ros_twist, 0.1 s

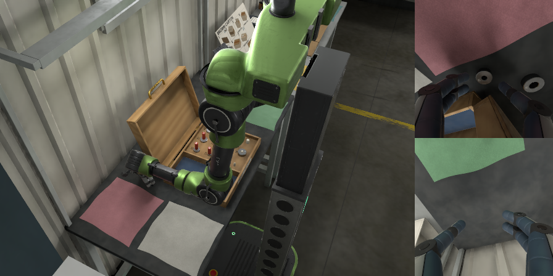R 451 -579 122, 17 -2 -99, 18 98 1, 64, tips 0 -41 145, 12 40 147, -12 40 147. L 486 127 50, -11 -18 -98, 83 -56 1, 51, tips 0 35 145, 12 -33 147, -12 -33 147. Base. Camera -202 896 1357, 31 -61 -73, -89 -45 0

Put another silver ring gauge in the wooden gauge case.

right_twist: {linear: {x: 0.000, y: 0.000, z: 0.000}, angular: {x: 0.00, y: 0.00, z: 0.00}}
right_gripper: {position: 0.064}
right_thumb: {thumb_x: 0.000, thumb_y: 0.000, thumb_z: 0.000}
right_index: {index_x: 0.000, index_y: 0.000, index_z: 0.000}
right_middle: {middle_x: 0.000, middle_y: 0.000, middle_z: 0.000}
left_twist: {linear: {x: -0.004, y: -0.007, z: -0.020}, angular: {x: 0.04, y: 0.02, z: 0.00}}
left_gripper: {position: 0.051}
left_thumb: {thumb_x: 0.000, thumb_y: 0.000, thumb_z: 0.000}
left_index: {index_x: 0.000, index_y: 0.000, index_z: 0.000}
left_middle: {middle_x: 0.000, middle_y: 0.000, middle_z: 0.000}
cmd_vel: {linear: {x: 0.000, y: 0.000}, angular: {z: 0.00}}
